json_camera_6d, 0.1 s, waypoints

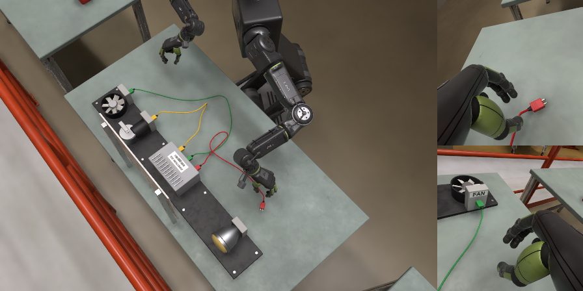R -223 -393 1950, -9 65 75, -98 -20 6, 30, tips 15 24 124, 23 69 125, 6 69 125, -10 40 66, -22 39 60. L 185 196 1761, -4 56 83, -96 -24 11, 29, tips 15 -25 125, 24 -69 125, 6 -69 125, -10 -40 66, -22 -39 59. Base. Camera 1787, -3 -41 -91
{"right": {"position": [-0.223, -0.393, 1.950], "rotation": [-0.185, 0.734, -0.653, -0.979, -0.196, 0.057], "gripper": 0.030, "thumb": [0.015, 0.024, 0.124], "index": [0.023, 0.069, 0.125], "middle": [0.006, 0.069, 0.125], "ring": [-0.010, 0.040, 0.066], "little": [-0.022, 0.039, 0.060]}, "left": {"position": [0.185, 0.196, 1.761], "rotation": [-0.265, 0.793, -0.549, -0.963, -0.244, 0.113], "gripper": 0.029, "thumb": [0.015, -0.025, 0.125], "index": [0.024, -0.069, 0.125], "middle": [0.006, -0.069, 0.125], "ring": [-0.010, -0.040, 0.066], "little": [-0.022, -0.039, 0.059]}, "base": [0.000, 0.000, 0.000]}

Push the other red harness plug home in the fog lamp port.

{"right": {"position": [-0.224, -0.393, 1.950], "rotation": [-0.185, 0.734, -0.653, -0.979, -0.196, 0.058], "gripper": 0.030, "thumb": [0.015, 0.024, 0.124], "index": [0.023, 0.069, 0.125], "middle": [0.006, 0.068, 0.126], "ring": [-0.010, 0.040, 0.066], "little": [-0.021, 0.039, 0.060]}, "left": {"position": [0.193, 0.204, 1.770], "rotation": [-0.265, 0.789, -0.554, -0.964, -0.229, 0.134], "gripper": 0.029, "thumb": [0.015, -0.025, 0.125], "index": [0.024, -0.069, 0.125], "middle": [0.006, -0.069, 0.125], "ring": [-0.010, -0.040, 0.065], "little": [-0.021, -0.039, 0.060]}, "base": [0.000, -0.001, -0.001]}
